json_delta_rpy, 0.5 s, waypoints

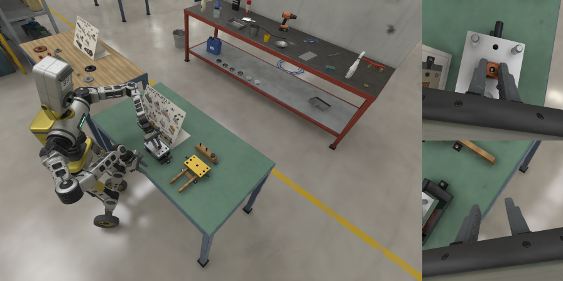R 459 -200 1010, 50 0 -87, 0 -100 0, 38. L 506 15 946, 40 -40 -83, -71 -70 -1, 18. Base. Camera 736 -887 2108, 8 63 -77, 100 -5 7

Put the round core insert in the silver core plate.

{"right": {"position": {"x": 0.1, "y": 0.0, "z": -0.1}}, "left": {"position": {"x": -0.5, "y": 0.3, "z": 19.7}, "grip": 0.26}}
